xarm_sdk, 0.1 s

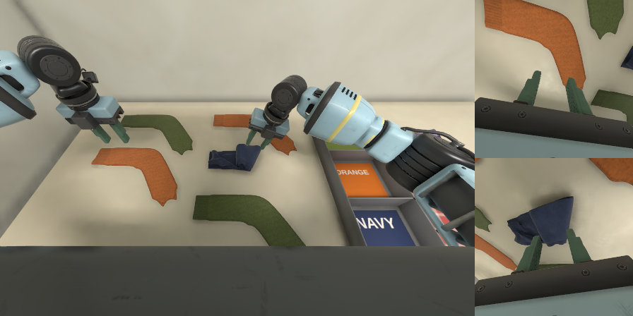R 557 -64 896, 3 31 -95, -13 -94 -31, 43. L 500 343 984, 1 0 -100, 1 -100 0, 43. Base. Head 0 54. Camera 167 0 1345, 59 0 -81, 0 -100 0
right.set_servo_cartesian([556.8, -63.7, 896.2, -161.7, 0.4, -7.5])
right.set_gripper_position(330)
left.set_servo_cartesian([499.6, 343.3, 984.3, -179.9, -0.6, 0.4])
left.set_gripper_position(334)
base.move(0.0, 0.0, 0.0)
head.move(0.0, 53.9)

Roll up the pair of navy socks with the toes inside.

right.set_servo_cartesian([556.8, -62.8, 892.1, -161.2, 0.5, -8.5])
left.set_servo_cartesian([499.6, 343.1, 984.1, -179.9, -0.6, 0.4])
base.move(-0.1, -0.2, 0.0)
